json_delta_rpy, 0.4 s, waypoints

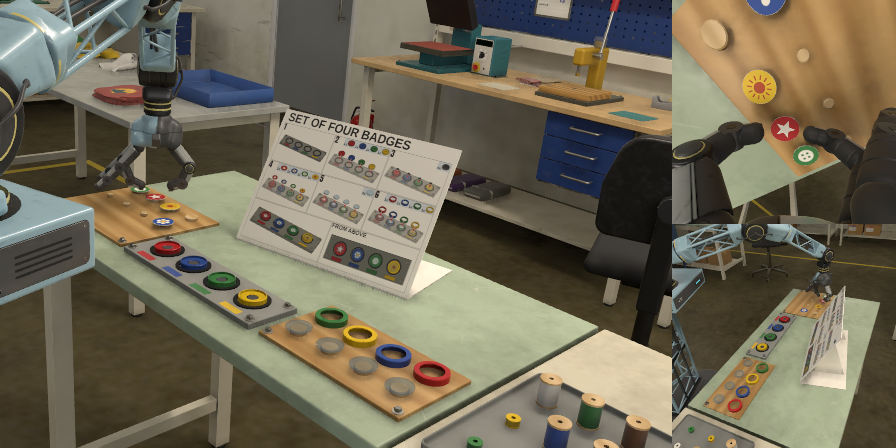R 848 374 36, -1 0 -100, -60 80 0, 48, tips 0 -37 158, 30 122 159, 0 34 160, -30 125 157. Camera -482 -787 615, 83 43 -34, 49 -87 9

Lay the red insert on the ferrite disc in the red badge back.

{"arm": {"position": {"x": 12.1, "y": 10.9, "z": -5.0}, "rotation": {"roll": 0.1, "pitch": -0.6, "yaw": 0.0}, "thumb": {"thumb_x": 0.0, "thumb_y": -0.3, "thumb_z": 0.5}, "index": {"index_x": 0.0, "index_y": 2.5, "index_z": -2.4}, "middle": {"middle_x": 0.0, "middle_y": 0.1, "middle_z": -0.1}, "ring": {"ring_x": 0.0, "ring_y": -0.8, "ring_z": 0.4}}}
